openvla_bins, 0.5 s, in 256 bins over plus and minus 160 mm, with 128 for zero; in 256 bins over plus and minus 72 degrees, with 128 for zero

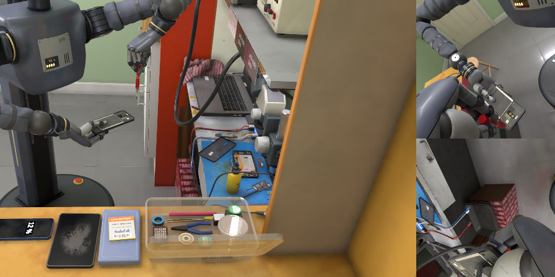R -339 -41 1462, 71 -44 54, 11 83 54, 1, tips 15 37 124, 21 54 125, 4 53 126, -11 50 120, -27 49 109. L -223 -229 1455, -4 86 51, 91 -18 38, 0, tips 15 -41 125, 25 -55 127, 6 -49 124, -10 -42 60, -22 -41 54. Camera 1711, 10 -83 -55

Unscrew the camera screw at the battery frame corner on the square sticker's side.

198 133 149 130 144 151 0 128 128 128 128 128 128 128 128 128 128 127 127 128 128 128 155 116 151 133 84 102 0 127 127 128 128 128 128 128 128 128 128 128 128 128 128 128
